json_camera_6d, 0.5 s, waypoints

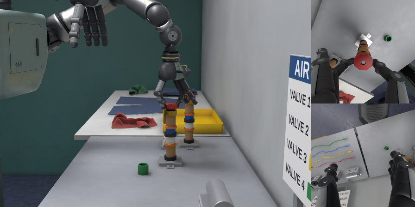R -175 -159 939, 0 98 18, 21 -17 96, 126, tips 0 -75 145, 23 74 147, 0 74 147, -23 74 147. L 53 1 1294, 1 98 18, -85 10 -52, 39, tips 0 30 145, 23 -89 140, 0 -27 146, -23 -88 141. Base. Camera 445, 0 -98 -18
{"right": {"position": [-0.175, -0.159, 0.939], "rotation": [-0.979, -0.036, 0.202, 0.205, -0.174, 0.963], "gripper": 0.126, "thumb": [0.000, -0.075, 0.145], "index": [0.023, 0.074, 0.147], "middle": [0.000, 0.074, 0.147], "ring": [-0.023, 0.074, 0.147]}, "left": {"position": [0.053, 0.001, 1.294], "rotation": [0.532, 0.148, -0.834, -0.846, 0.103, -0.522], "gripper": 0.039, "thumb": [0.000, 0.030, 0.145], "index": [0.023, -0.089, 0.140], "middle": [0.000, -0.027, 0.146], "ring": [-0.023, -0.088, 0.141]}, "base": [0.000, 0.000, 0.000]}

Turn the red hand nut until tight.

{"right": {"position": [-0.175, -0.159, 0.939], "rotation": [-0.979, -0.035, 0.202, 0.205, -0.173, 0.963], "gripper": 0.126, "thumb": [0.000, -0.075, 0.145], "index": [0.023, 0.074, 0.147], "middle": [0.000, 0.074, 0.147], "ring": [-0.023, 0.074, 0.147]}, "left": {"position": [0.053, 0.000, 1.293], "rotation": [0.604, 0.136, -0.785, -0.797, 0.113, -0.594], "gripper": 0.043, "thumb": [0.000, 0.032, 0.145], "index": [0.023, -0.090, 0.140], "middle": [0.000, -0.029, 0.147], "ring": [-0.023, -0.086, 0.142]}, "base": [0.000, 0.000, 0.000]}
